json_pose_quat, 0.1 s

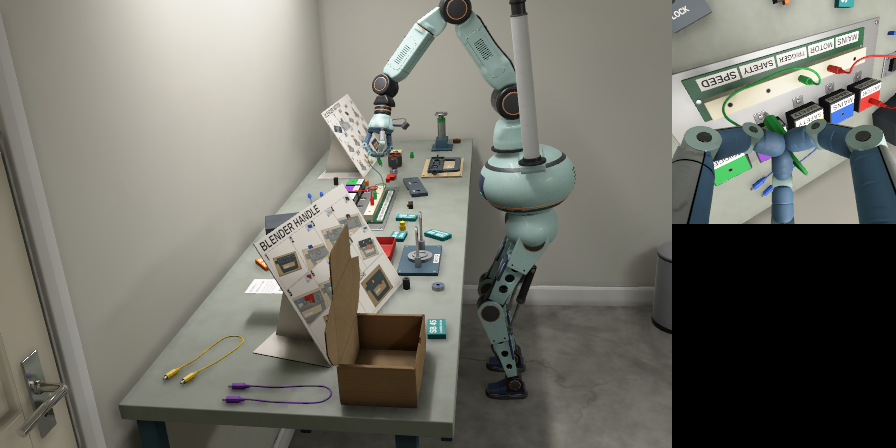R 438 189 1013, 10 42 -90, 65 66 38, 2, tips 0 -8 130, 9 4 133, -9 3 133. Base. Camera 45 2482 1629, 22 -91 -34, -97 -21 -9
{"arm": {"position": [0.438, 0.189, 1.013], "rotation": [0.029, -0.347, -0.911, -0.222], "gripper": 0.002, "thumb": [0.000, -0.008, 0.130], "index": [0.009, 0.004, 0.133], "middle": [-0.009, 0.003, 0.133]}, "base": [0.000, 0.000, 0.000]}

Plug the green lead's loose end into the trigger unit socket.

{"arm": {"position": [0.473, 0.168, 1.021], "rotation": [0.005, -0.272, -0.931, -0.244], "gripper": 0.000, "thumb": [0.000, -0.007, 0.130], "index": [0.002, 0.002, 0.127], "middle": [-0.001, 0.001, 0.127]}}
